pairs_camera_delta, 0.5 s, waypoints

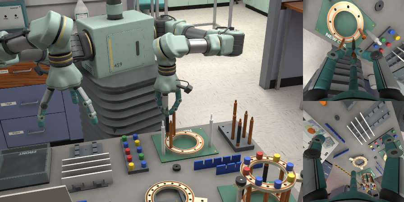R -226 35 934, 3 88 47, 85 -27 46, 142, tips 0 -82 147, 71 41 147, -71 41 147. L 56 38 1184, 3 88 47, -21 46 -86, 7, tips 0 11 146, 9 -5 146, -11 -6 146. Base. Camera 730, -3 -88 -47

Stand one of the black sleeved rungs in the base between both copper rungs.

R: position x=+0 y=+0 z=+0 rotation rx=-0.1 ry=+0.0 rz=+0.0 | L: position x=+2 y=+13 z=+8 grip=-7 thumb thumb_x=+0 thumb_y=-10 thumb_z=-5 index index_x=-14 index_y=+8 index_z=-8 middle middle_x=+14 middle_y=+8 middle_z=-8 | base forward=-1 left=+0 turn_left=+0.0
